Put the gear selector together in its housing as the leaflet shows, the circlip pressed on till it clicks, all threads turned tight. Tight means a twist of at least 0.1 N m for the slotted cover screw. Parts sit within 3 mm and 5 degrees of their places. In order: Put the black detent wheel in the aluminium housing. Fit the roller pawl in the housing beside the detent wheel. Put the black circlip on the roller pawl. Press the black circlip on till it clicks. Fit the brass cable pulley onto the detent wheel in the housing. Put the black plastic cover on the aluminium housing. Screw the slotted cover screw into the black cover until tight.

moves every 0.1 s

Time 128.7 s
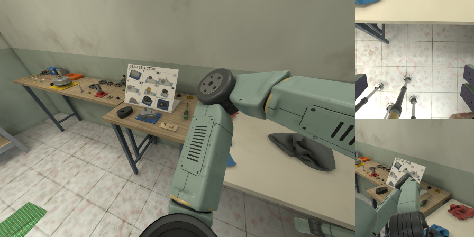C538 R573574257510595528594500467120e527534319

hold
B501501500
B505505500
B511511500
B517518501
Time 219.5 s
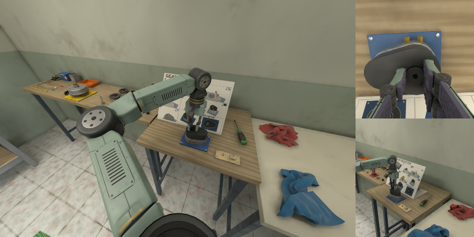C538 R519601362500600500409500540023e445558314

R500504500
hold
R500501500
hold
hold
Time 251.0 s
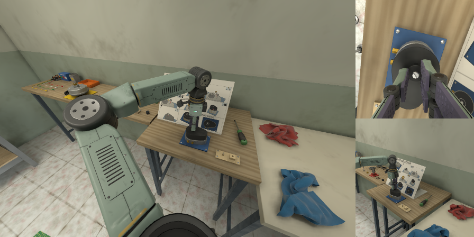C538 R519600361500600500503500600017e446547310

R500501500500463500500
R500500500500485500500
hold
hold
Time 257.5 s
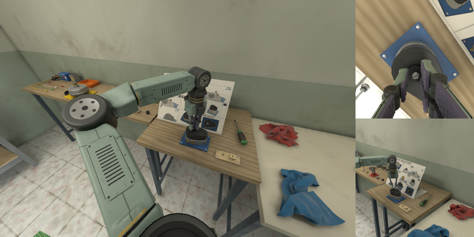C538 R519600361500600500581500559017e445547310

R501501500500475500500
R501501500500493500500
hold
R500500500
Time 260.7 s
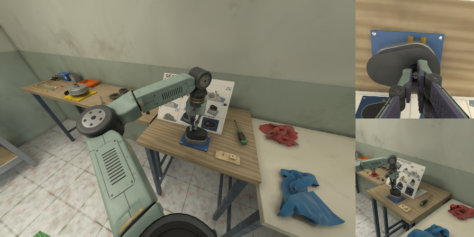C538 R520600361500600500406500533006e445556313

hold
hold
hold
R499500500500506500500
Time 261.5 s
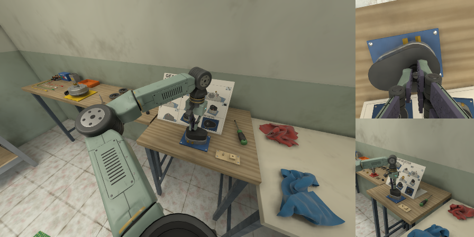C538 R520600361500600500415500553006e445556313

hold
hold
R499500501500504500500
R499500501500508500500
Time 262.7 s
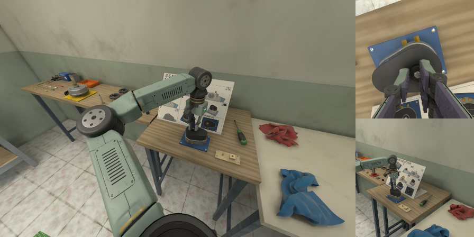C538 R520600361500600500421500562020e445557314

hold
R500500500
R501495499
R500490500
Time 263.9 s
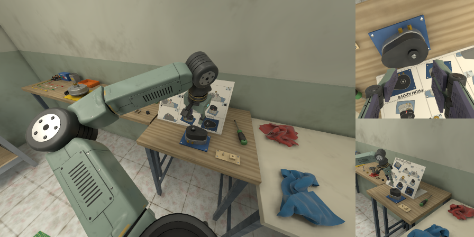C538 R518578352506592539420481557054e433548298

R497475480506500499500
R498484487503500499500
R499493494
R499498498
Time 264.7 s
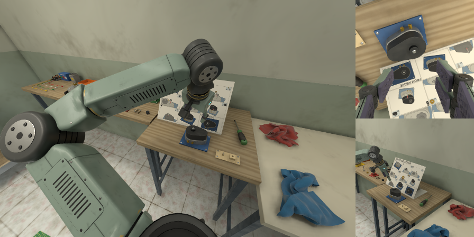C538 R517570345507589545420478556060e431546293

hold
hold
hold
hold
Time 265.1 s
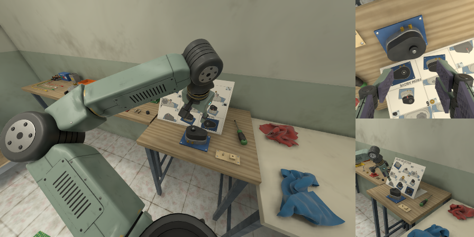C538 R517570345507589545420478556060e431546293

hold
hold
hold
hold
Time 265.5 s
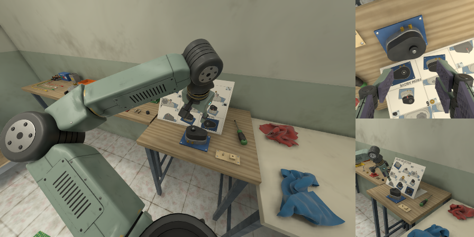C538 R517570345507589545420478556060e431546293

done
